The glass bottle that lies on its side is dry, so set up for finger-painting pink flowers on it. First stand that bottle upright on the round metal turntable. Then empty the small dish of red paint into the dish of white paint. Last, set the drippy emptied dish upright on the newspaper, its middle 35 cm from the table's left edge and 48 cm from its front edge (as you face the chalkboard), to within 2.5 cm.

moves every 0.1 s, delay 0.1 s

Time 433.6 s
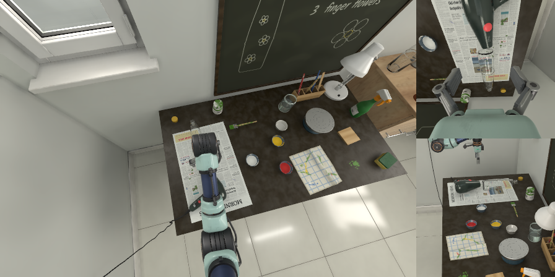C569 R498674285500600500403500477096e508640213

hold
R500502500
R500506500e500506500
R500512500e500513500
R500518500e500519500
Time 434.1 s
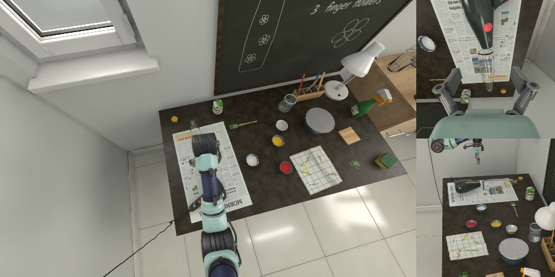C568 R498674285500600500403500477096e508639213

R500523500e500521499
R500527500e500522498
R500524500e500521499
R500521500e500521500
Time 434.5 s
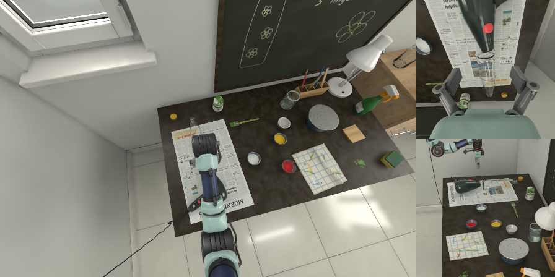C569 R498676285500600500403500477096e508639213

R500520500e500521500
R500521500e500521500
R500520500e500521500
R500520500e500521500
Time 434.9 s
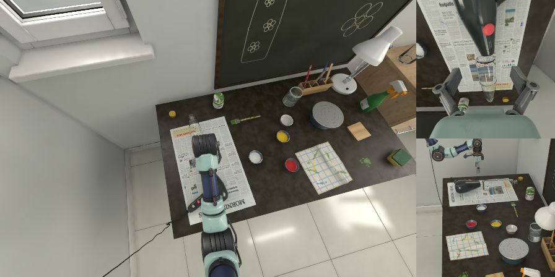C569 R498675285500600500403500477096e508639213

R500521500e500521500
R500521500e500521500
R500519500e500520500
R500520500e500521500
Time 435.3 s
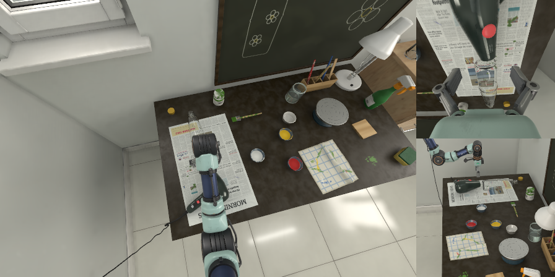C569 R498675285500600500403500477096e508639213

R500520500e500521500
R500521500e500521500
R500521500e500521500
R500517500e500520501
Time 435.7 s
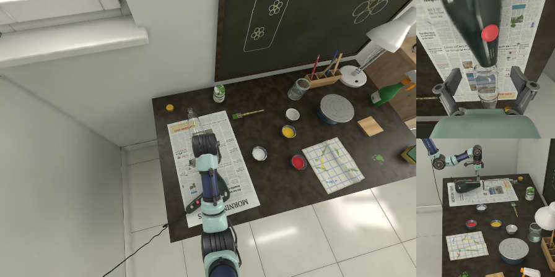C569 R498675285500600500403500477096e508639213

R500511500e500517502
hold
hold
hold
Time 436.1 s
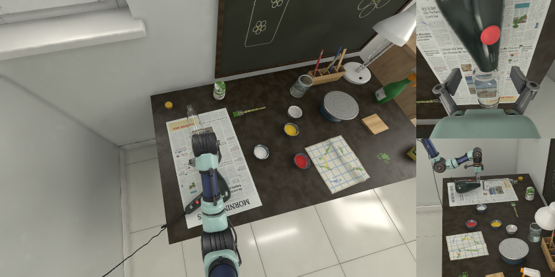C569 R498673285500600500403500477096e508640213

hold
hold
R498500506
R496499513
R494497524500499500500
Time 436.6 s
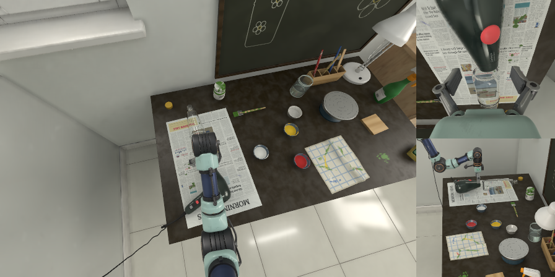C569 R498674286500600500403500477096e508639214

R492496533
R490496542500498500500
R488496547
R487496547501498500500
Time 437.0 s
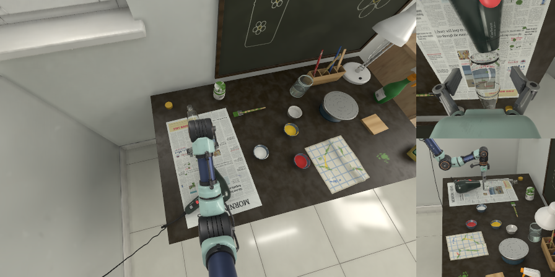C569 R494672299500600499403500475096e506634226

R487497545501498500500
R489499536501498500500
R492499527
R495500517501499501500
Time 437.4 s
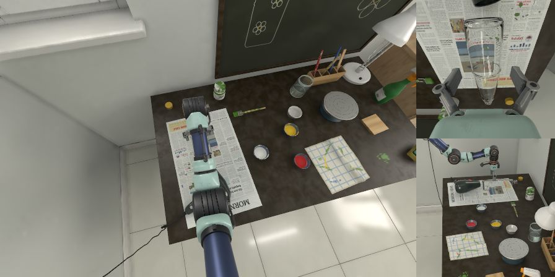C568 R490671317500600499404500473096e502622242

R498500509
R500501503
hold
hold
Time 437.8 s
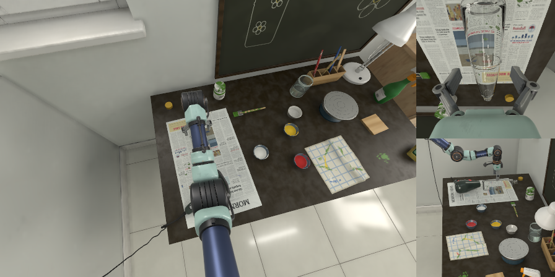C569 R488671322500600500404500472096e501618247

hold
R500505500
R499512501
R499520501
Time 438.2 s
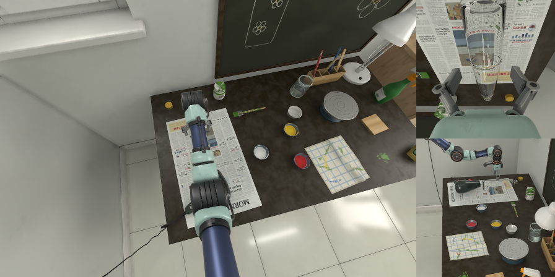C569 R488672322500600500404500472096e501618246

R499525502500499500500
R499530502
R499530502
R500526500
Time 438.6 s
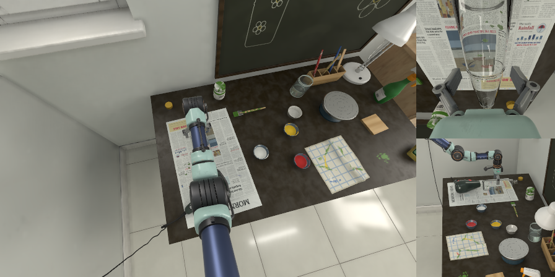C569 R488682323500600500404500471096e501616248

R500519500
R500511501
R500506500
R500502500
